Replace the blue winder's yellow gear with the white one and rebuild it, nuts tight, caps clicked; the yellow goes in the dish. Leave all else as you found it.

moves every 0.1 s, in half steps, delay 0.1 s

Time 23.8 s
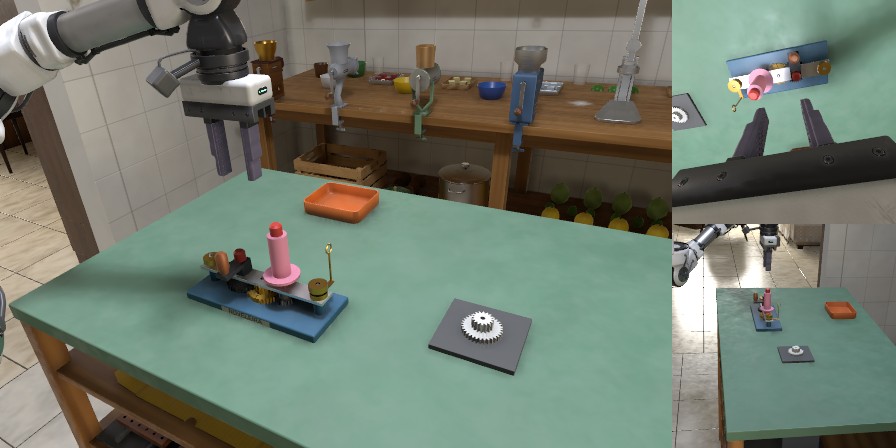C529 R470563398500600500412500548040e383529410

R544516491499504498500
R520512497
hold
hold
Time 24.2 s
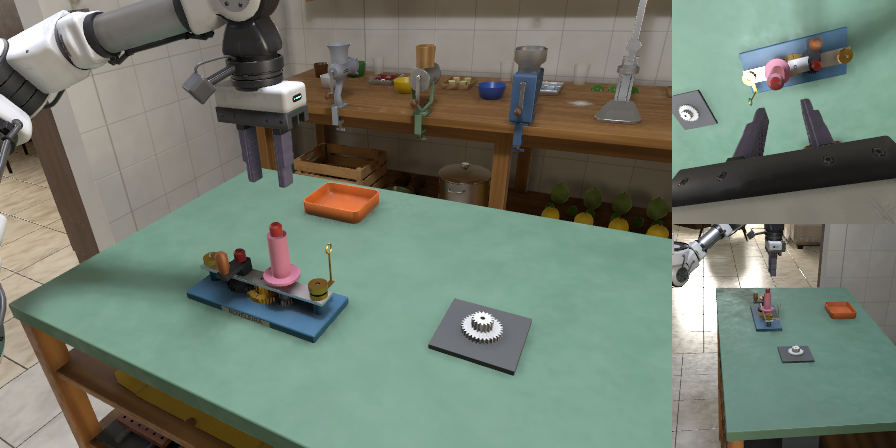C529 R476565397501600499413501550040e388529411

hold
hold
R500496494500500500488
R500500487500502500500
R500530481
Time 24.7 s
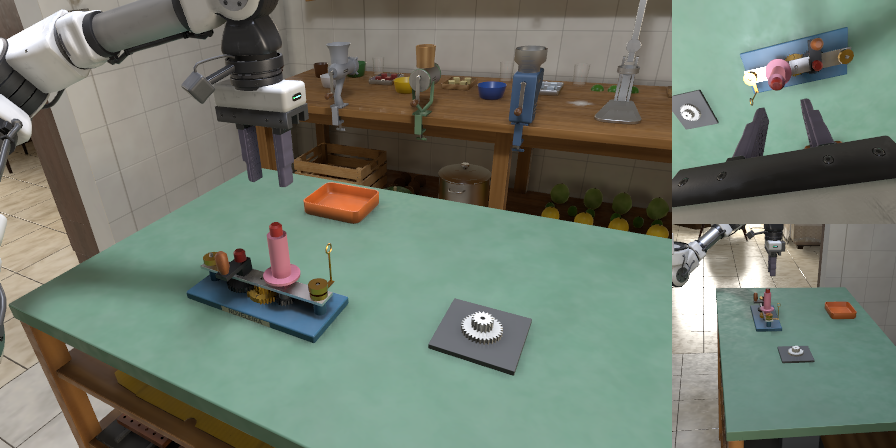C529 R476565396501600499414501550040e388529411

R501564478
R501574485
R501566491500502500500e501534516
R501546496e505540520
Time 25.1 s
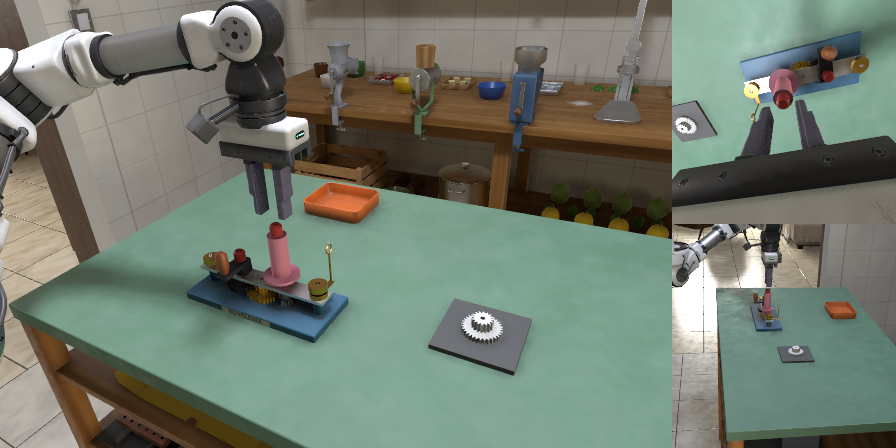C529 R476579392501600499414501551028e388535414

R500530500e506536517
Re503522509
R500504500
hold
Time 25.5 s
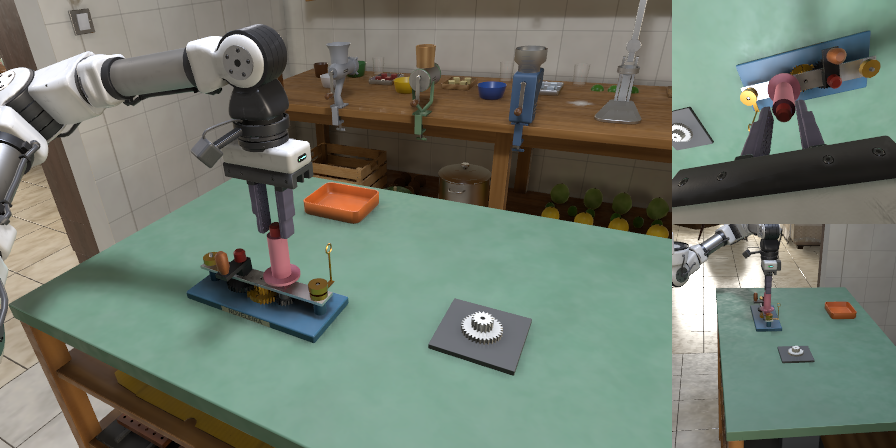C529 R476583392501600499414501551028e389540416

hold
R500500500500500500472
hold
hold
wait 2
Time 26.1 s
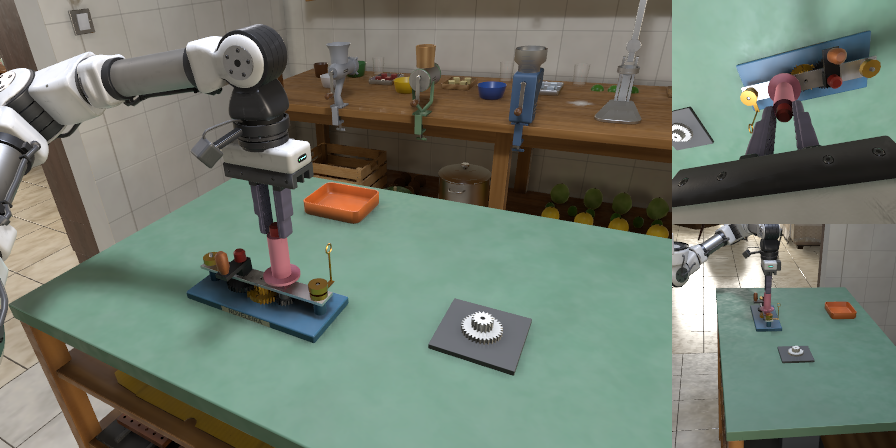C529 R476583392501600499414501551017e389540416

hold
R500494500
R500484500
R500474500
R499468498
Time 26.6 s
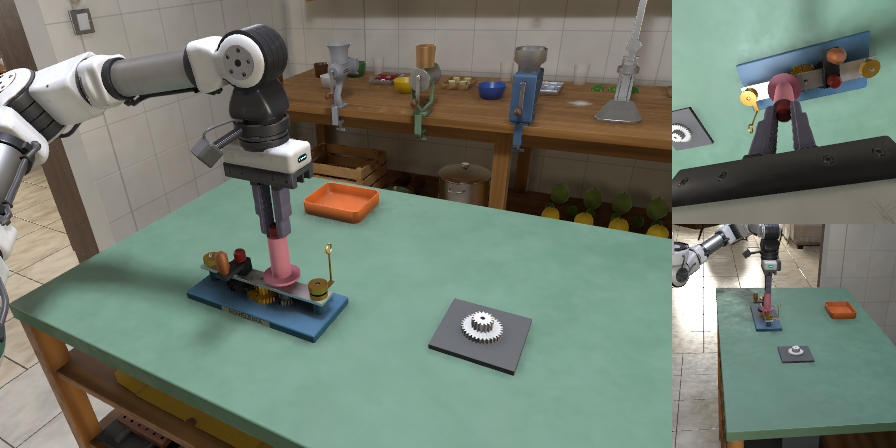C529 R476581392501600499414501551017e389539416

R500482500
hold
hold
R499500498
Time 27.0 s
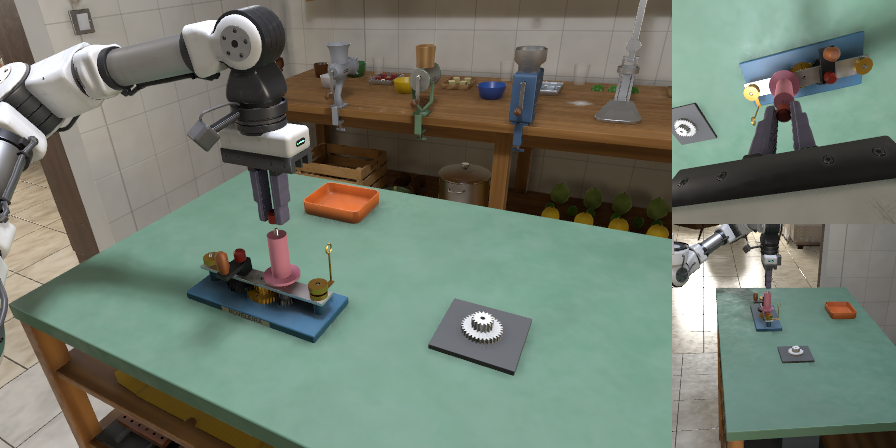C529 R476578392501600499414501551017e389538416

hold
R500500500
R499498498
R500494483
R500494464
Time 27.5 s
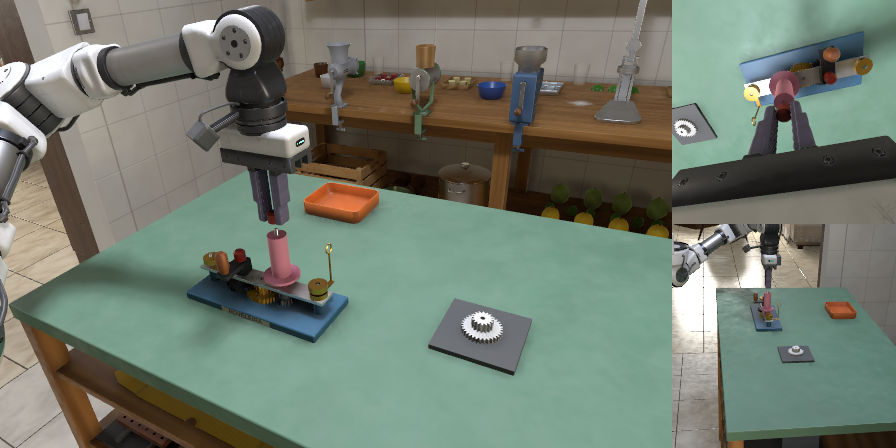C529 R476577392501600499414501551017e390537415

R501524447
R500558439
R501582442
R503588446500500500500
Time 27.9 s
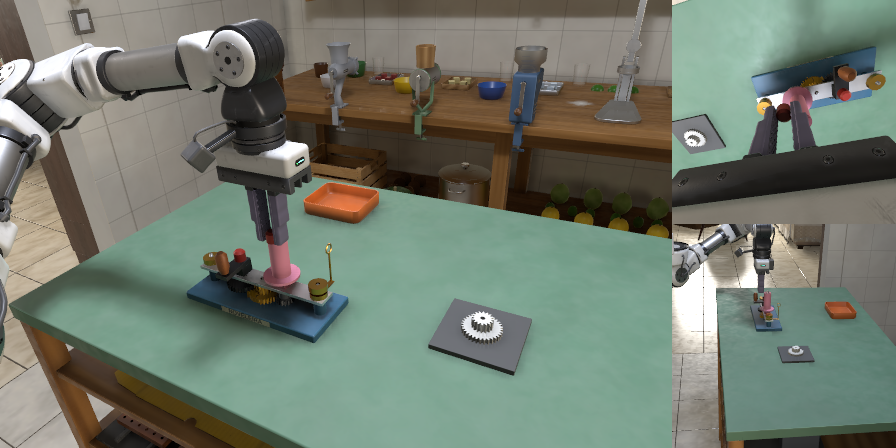C529 R476585380500600500414500551017e393538416

R501590449
R501590449
R500586456e528518507
R501578466
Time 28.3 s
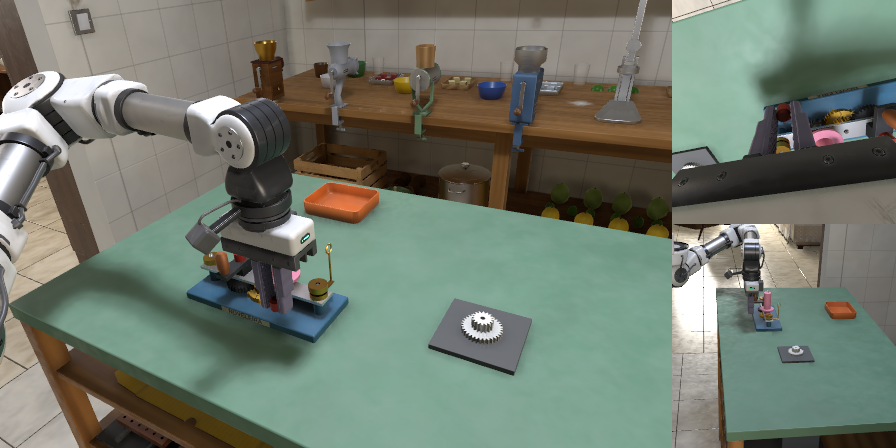C529 R476604370500600500414500551017e399543418

R500556483
R500536494
R500518500
hold
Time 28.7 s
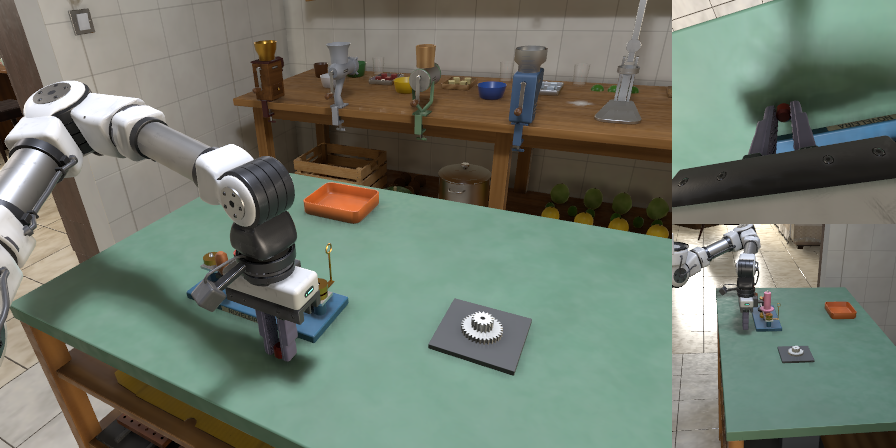C529 R476615366500600500414500551017e402546419

hold
R500502500500500500515
hold
hold
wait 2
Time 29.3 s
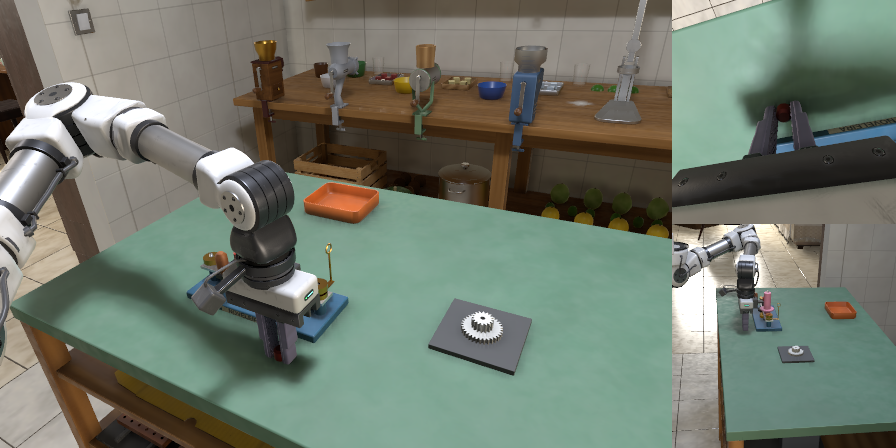C529 R475615366500600499414500551026e402546419

hold
R499484503
R498460507
R492436520
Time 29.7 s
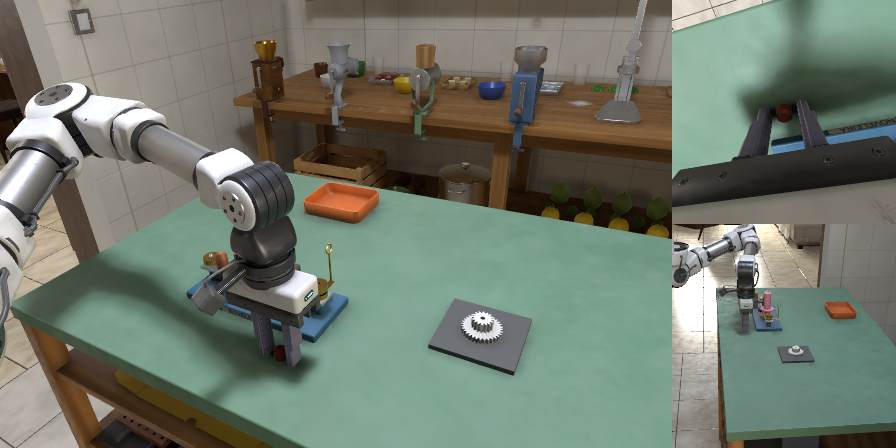C529 R475613366500600500414501551032e401544419

R482424540
R471422558
R465428569
R463434576
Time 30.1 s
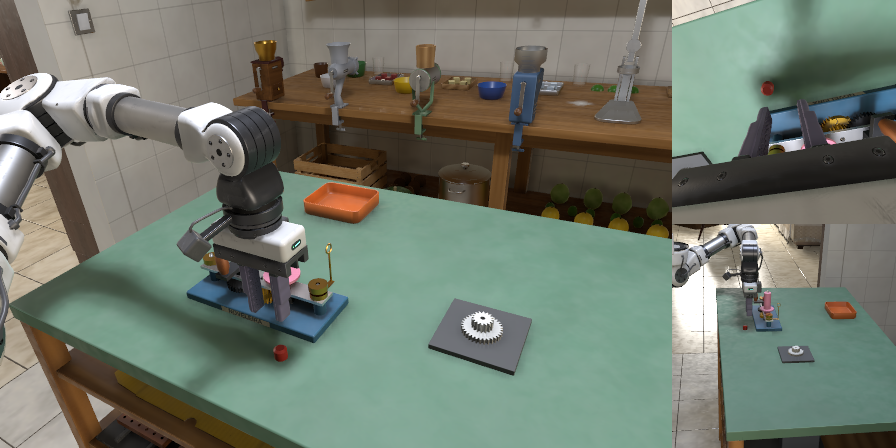C529 R471597376501600500414501551032e388541417

R463438578
R461456583
R458488588
R465518576
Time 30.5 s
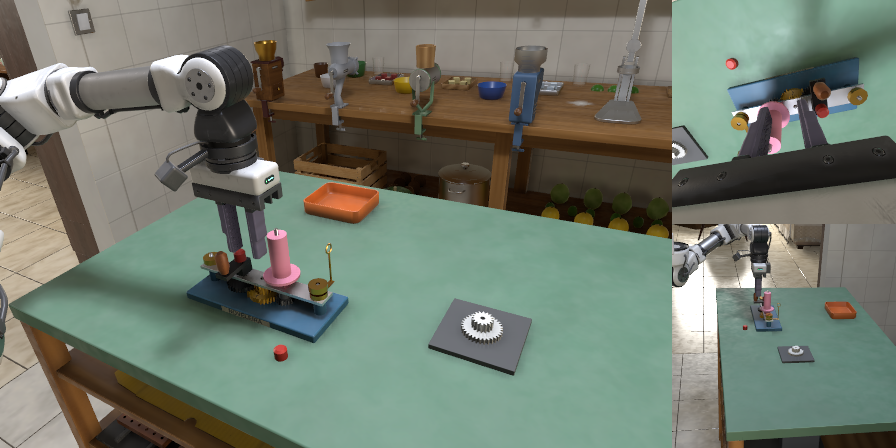C529 R463586393501600499414501551032e374544415

R478538548
R490534520
R496518506
hold
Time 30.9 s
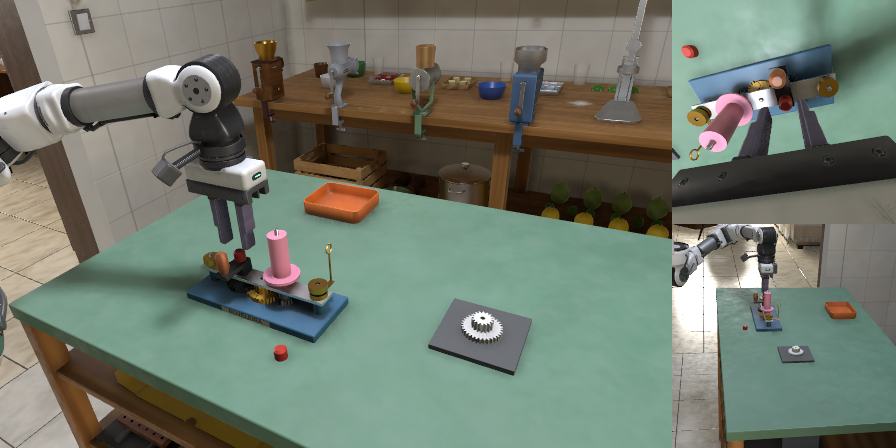C529 R459592402501600500414501551032e370549415

hold
R502500499
R502508499500500500496
R502520499
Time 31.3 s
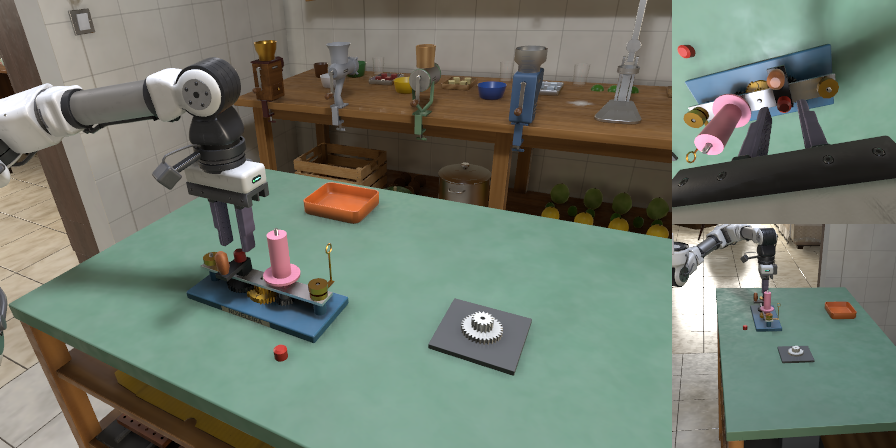C529 R459593402501600500414501551032e370549415

R500526500
R501524502
R500516500
R500508500
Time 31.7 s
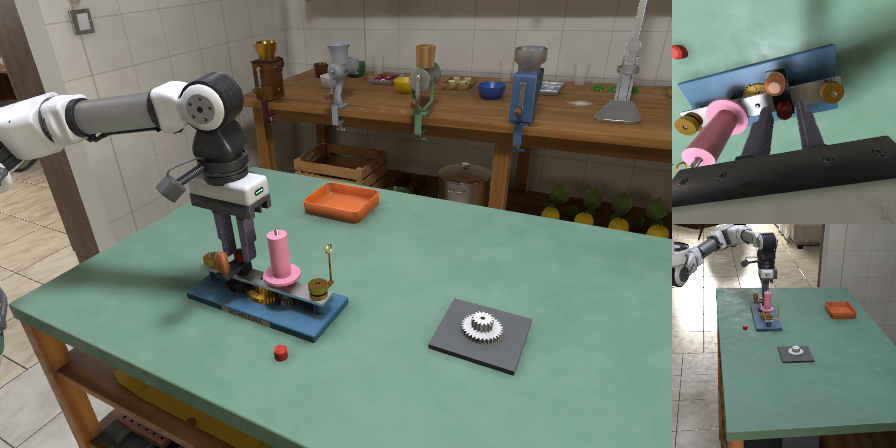C529 R459598402500600500414501551028e370551415

R500502500
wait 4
R500500500500500500472
hold
hold
hold
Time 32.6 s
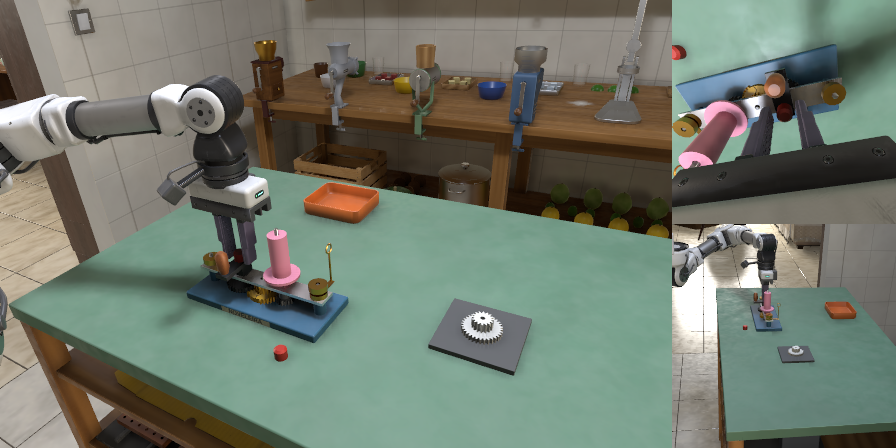C529 R459598402500600500414500551018e370551415

hold
hold
R502494499
R502486499
R502476499
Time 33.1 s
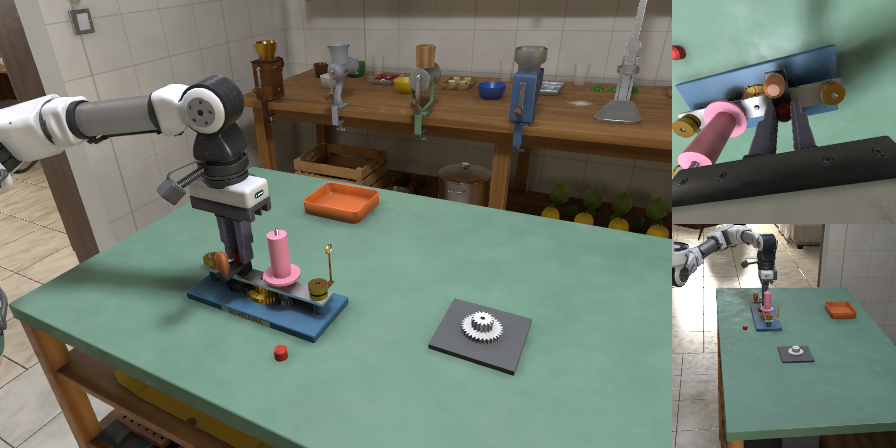C529 R459598402500600499414500551017e370551415

R502466499
R500478500
hold
R500498500
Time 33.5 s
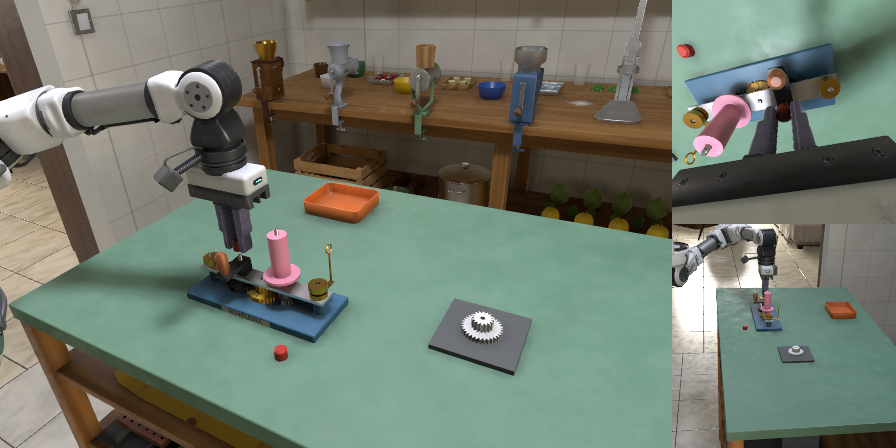C529 R459593402501600500414501551017e370549415

hold
hold
R512494511
R526492521
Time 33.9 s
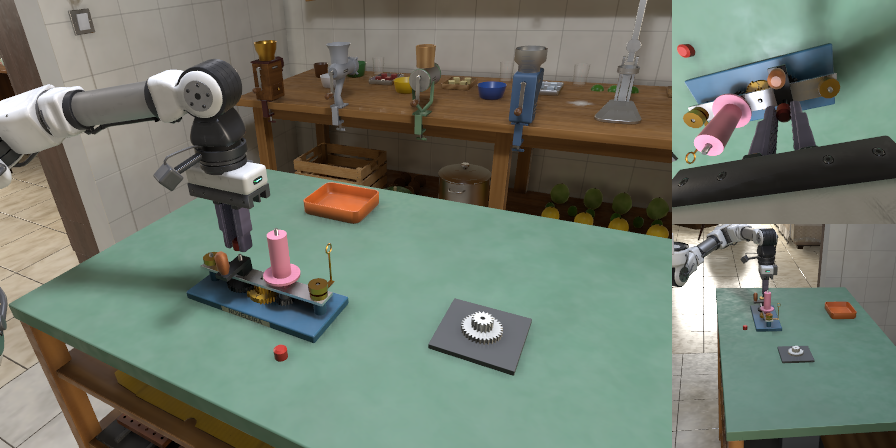C529 R460592403501600500414501551017e371549415

R545516533
R557546542
R560564545
R557568544
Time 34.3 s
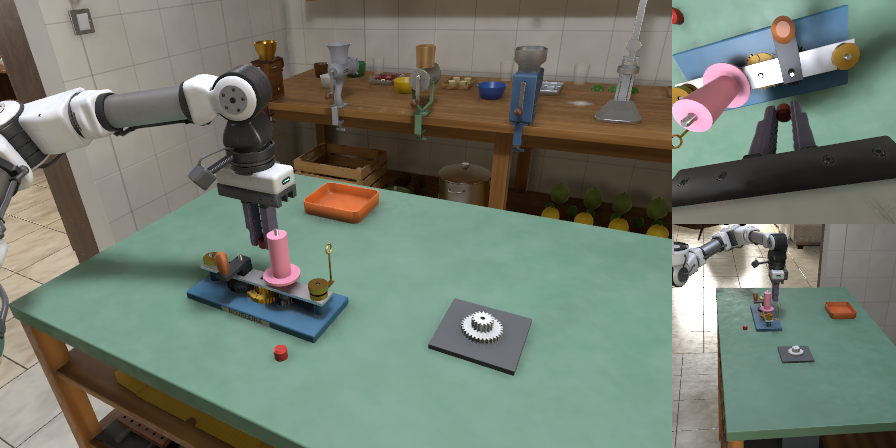C529 R471600411500600499414500551017e381552419

R548568536
R537566527
R520552514
R506534504
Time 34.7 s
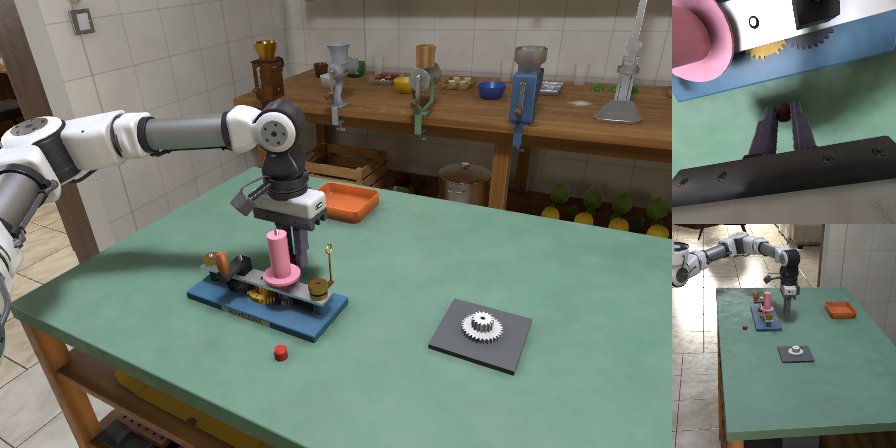C529 R479613416500600500414500551017e388559421

R500516500
hold
hold
R500504500501500502525
hold
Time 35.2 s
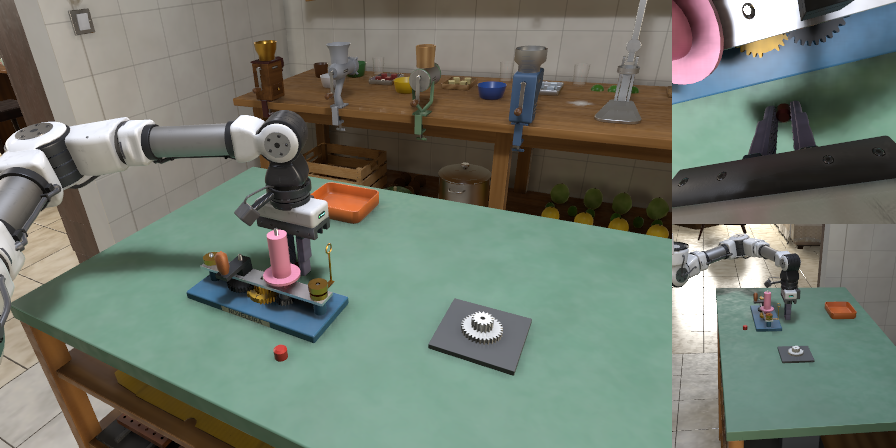C529 R479615416501600500414501551017e388559422

hold
hold
hold
hold
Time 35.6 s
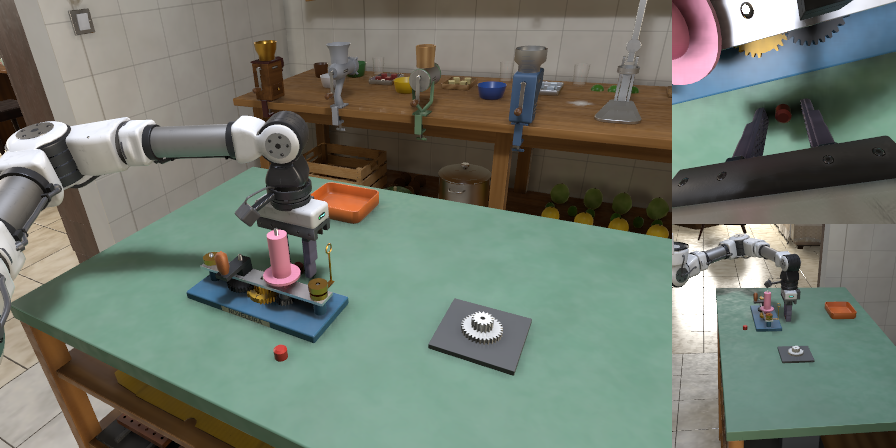C529 R479615416500600500414500551041e388559422

R499488498500498500500
R500468494
R499444484500492500500
R497426467500484500500
